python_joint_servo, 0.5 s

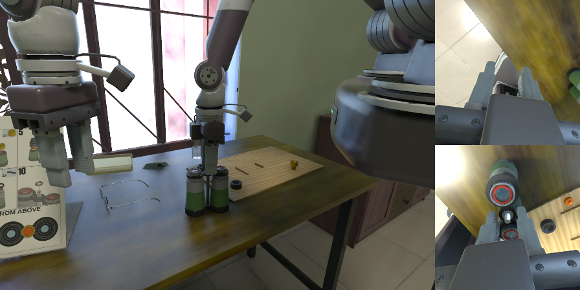R joints -26 43 28 89 0 20 -18, 415 -17 125, -1 0 -100, 70 -72 0, 28. L joints 14 30 28 86 0 36 0, 466 291 225, -1 -1 -100, 26 -97 0, 36. Torso joints 785. Base. Camera 133 481 382, 44 -84 -33, -88 -47 3
right.servo_j([-0.450, 0.755, 0.486, 1.559, -0.002, 0.346, -0.317])
right.gripper.move(0.028)
left.servo_j([0.248, 0.524, 0.492, 1.506, 0.008, 0.626, 0.008])
left.gripper.move(0.036)
torso.move(0.785)
base.move(0.000, 0.000, 0.000)

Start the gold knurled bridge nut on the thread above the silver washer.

right.servo_j([-0.349, 0.601, 0.540, 1.724, -0.005, 0.280, -0.516])
